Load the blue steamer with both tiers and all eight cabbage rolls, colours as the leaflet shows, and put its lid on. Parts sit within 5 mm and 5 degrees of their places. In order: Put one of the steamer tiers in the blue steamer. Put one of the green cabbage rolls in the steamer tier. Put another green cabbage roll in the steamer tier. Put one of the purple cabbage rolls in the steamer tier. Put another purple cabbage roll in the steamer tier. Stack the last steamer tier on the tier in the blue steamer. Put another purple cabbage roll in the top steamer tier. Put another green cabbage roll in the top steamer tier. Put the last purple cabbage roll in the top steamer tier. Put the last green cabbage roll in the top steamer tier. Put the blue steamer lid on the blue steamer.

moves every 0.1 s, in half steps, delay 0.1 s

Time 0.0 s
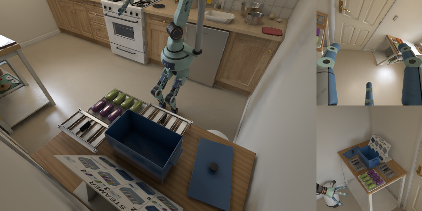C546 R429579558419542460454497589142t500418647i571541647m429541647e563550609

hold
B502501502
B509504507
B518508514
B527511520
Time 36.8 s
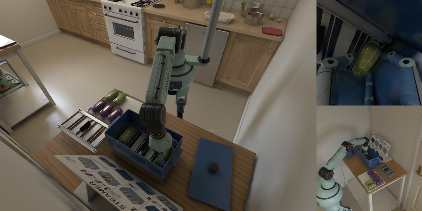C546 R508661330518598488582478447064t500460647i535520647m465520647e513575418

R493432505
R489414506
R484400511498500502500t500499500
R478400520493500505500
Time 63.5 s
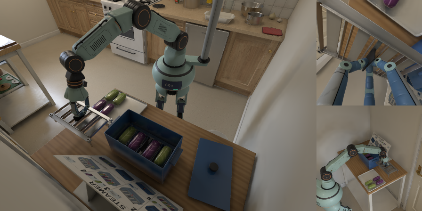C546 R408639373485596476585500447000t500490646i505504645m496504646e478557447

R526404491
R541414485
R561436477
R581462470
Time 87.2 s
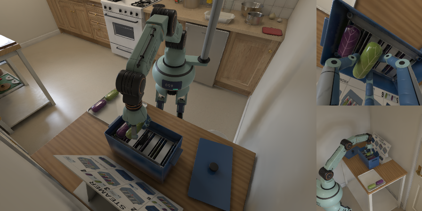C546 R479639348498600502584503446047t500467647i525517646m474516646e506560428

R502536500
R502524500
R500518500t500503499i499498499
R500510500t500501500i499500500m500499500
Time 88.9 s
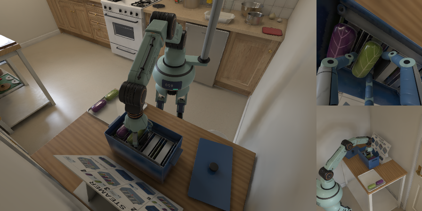C546 R479649348498600501584503446066t500460647i536521647m464520646e506562427

R498460500498500500500t500499500i501500500
R493436507496500499500m501500500
R485426518491500502500
R464438540481500505500t500499500
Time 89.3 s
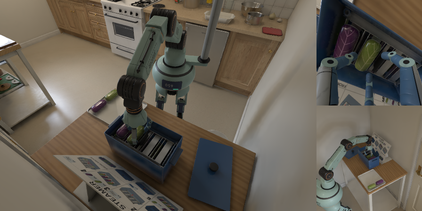C546 R478641349498600500584502446067t500459647i536521647m462522647e506559429

R444460561470500509500
R433476575465500512500
R433486579465502514500
R430490581470502517500
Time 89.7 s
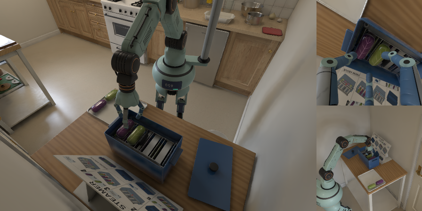C546 R467631360491598480585497447068t500459647i536521647m463521647e506540446

R428496580479502516500
R427506578489502514500
R425518578498504512500
R427534574505504507500
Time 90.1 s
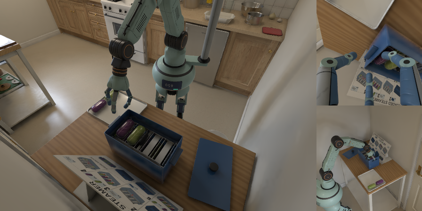C546 R452630377480591464584497446068t500459647i536521647m463521647e506530461

R432548571508502503500
R434556569510502500500
R435556567511502494500
R435558567515500482500
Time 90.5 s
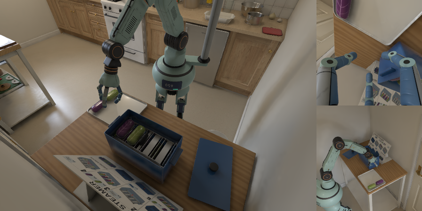C546 R437640393477592468583502445068t500459647i536521647m463521647e500532463

R433558565519498475500
R436554561518498471500
R438552560516498466500
R443548555512498468500
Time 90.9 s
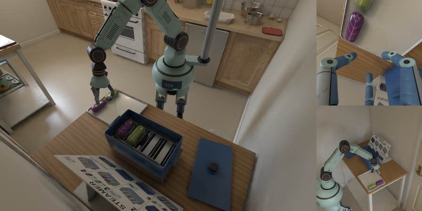C546 R423652407494598479583494445068t500459647i536521647m463521647e484540461

R453542546509498471500
R465532534508498479500
R478522520504498487500
R490512510
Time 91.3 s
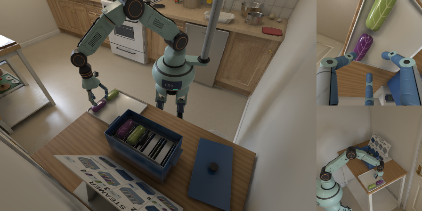C546 R413661418515598487582480446068t500459647i536521647m463521647e468554461

R497504504500500498500
hold
hold
R498514498500502502500
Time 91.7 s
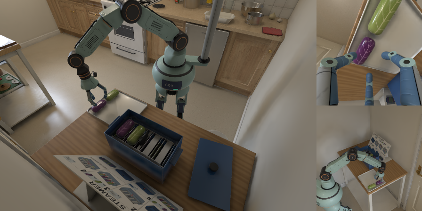C546 R412662419518598488581478446068t500459647i536521647m463521647e466556461

R498528498502504502500
R498540500
R498544500
R498538500
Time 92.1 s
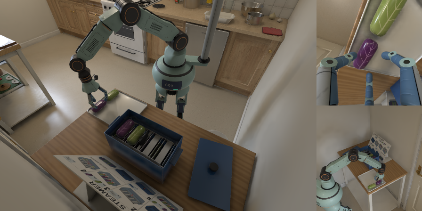C546 R412669419517598488580479444068t500459647i536521647m463521647e465559460

R500528500
R502520500
R500516500
R500510500
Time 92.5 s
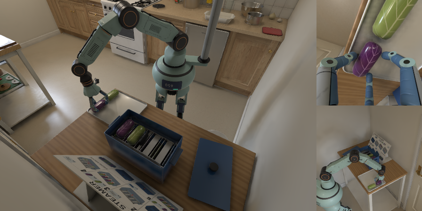C546 R412675419517598488580479444068t500459647i536521647m463521647e463562459

hold
Rm501499500
Rt500506500i495497500m506496500
Rt500512500i489494500m511493500
Rt500512500i489494500m511493500
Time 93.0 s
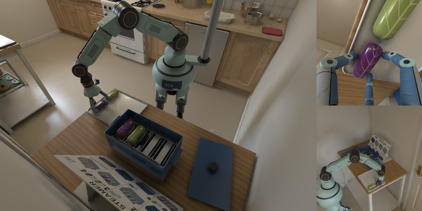C546 R412676419517598488580479444066t500459647i536521647m464521647e462563459

Rt500501499i499499499m502498499
Rt500503498i498497498m503497498
Rt500504498i498497498m503496497
Rt500507499i495496499m506495498
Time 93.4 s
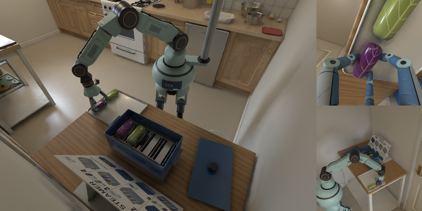C546 R412676419517598488580479444054t500463647i529518647m471518647e462563459

Ri495496499
hold
Rm503497499
hold
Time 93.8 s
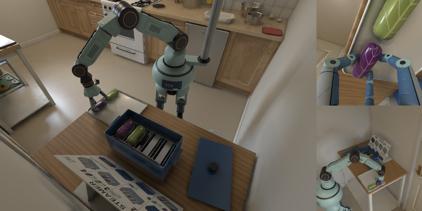C546 R412676419517598488580479444049t500464647i526517646m474516646e462563459

R500496500
R500480500
R502462498500500502500
R512444488497500508500
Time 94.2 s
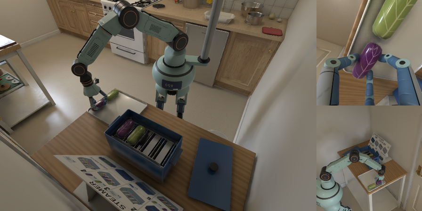C546 R412673419517598488580479444048t500465647i526516646m475516646e463562459

R527432474495502515500
R546430462491502525500
R560432452488502530500
R565434447488502532500
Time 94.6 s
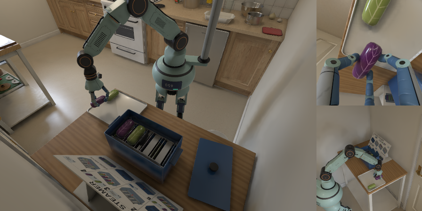C546 R418659412503598483582488444047t500465647i526516646m475516645e474549460

R563438444486502532500
R565438443485502528500
R565438445486502522500
R563436444487500516500t500507498i497497499m503496499
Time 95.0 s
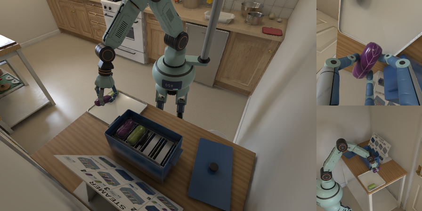C546 R432646400481594473582501443047t500466647i526516646m475516645e493535462

R561438444490498508500
R561442442494498501500
R564446439495498495500
R569458435495496493500
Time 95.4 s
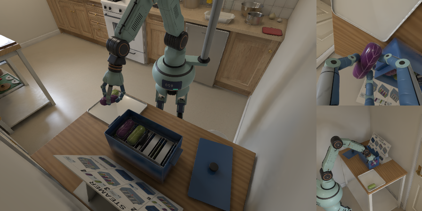C546 R445632387476591467583501444046t500466647i525516646m475516645e505529465

R573472432495496493500
R576486430495496493500
R576494429493496493500
R576498429493498493500
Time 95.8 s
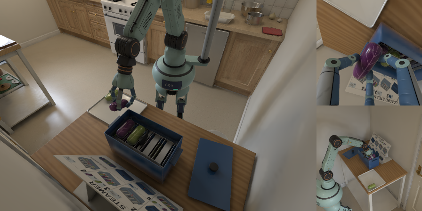C546 R461627372481591463584496446045t500467646i525516646m475516645e510529462

R576500430496498491500
R576500430498496489500
R576500429502496488500
R576502429509496483500
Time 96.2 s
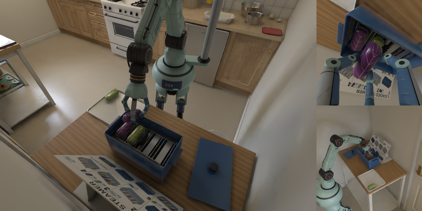C546 R478627356488591461584489447045t500467646i525516646m475516645e513532455

R574504428516494477500
R572506428521494473500
R566508431523496476500
R560510440522496478500
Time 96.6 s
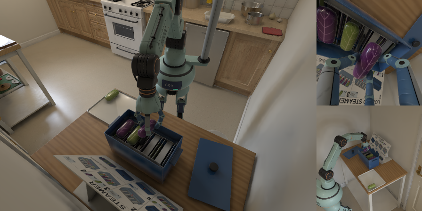C546 R495628341504596474584482448045t500467646i525516646m475516645e513543441

R552512449520496481500
R537512462515498486500
R525512474510498492500
R512506488
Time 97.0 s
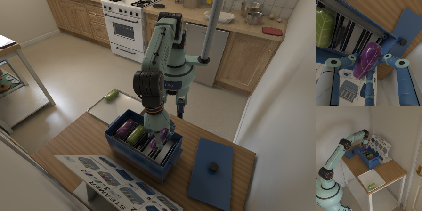C546 R505631332516598488582480447045t500467646i525516646m476516645e513562425

R503500496500500498500
hold
R498500500
R500502500
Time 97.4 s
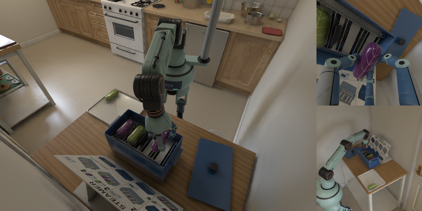C546 R506631331518598489582479447045t500467646i525516646m476516645e513567422

R502516502498498500500
R506532503
R509548498
R511554494
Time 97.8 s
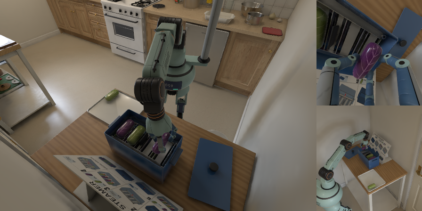C546 R507636331518598488583478448045t500467646i525516646m476516645e513566423

R509546496
R507534497
R502524500
R500518500t500504499m502498499
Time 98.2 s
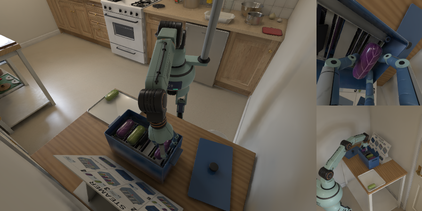C546 R508646330518598488583479448045t500467646i525516646m476516645e514569421

R500510500t500501500i500499500m501499500
Rt500499500i501501500m499501500
Rt500497500i503502500m497501500
Rt500495500i505503500m495502500
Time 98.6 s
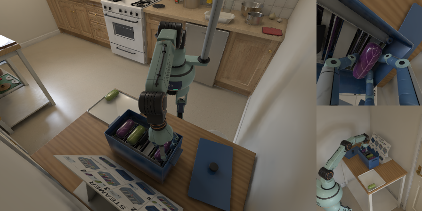C546 R508648330518598488583479448047t500466647i525516646m475517646e514570421

Rt500493500i509504501m491504501
Rt500494500i507503501m492503501
Rt500498500
Ri502500500
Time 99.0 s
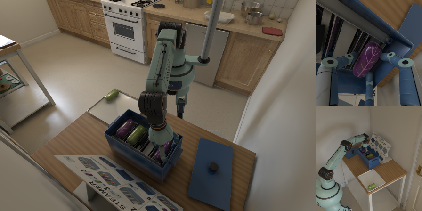C546 R508648330518598488583479448062t500459647i533520646m467520646e514570421

hold
hold
R498480500i501500500
R495458503t500499500i502501500m498500500
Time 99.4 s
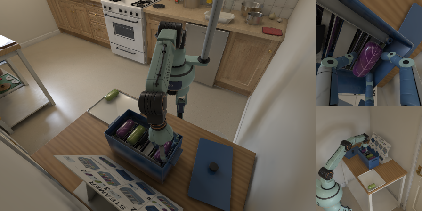C546 R508647330518598488583479448064t500460647i534520646m466521646e514570421

R488436512496502501500i502501500
R477428526493506503500
R461440548486518508500i501500500
R449466570481530513500
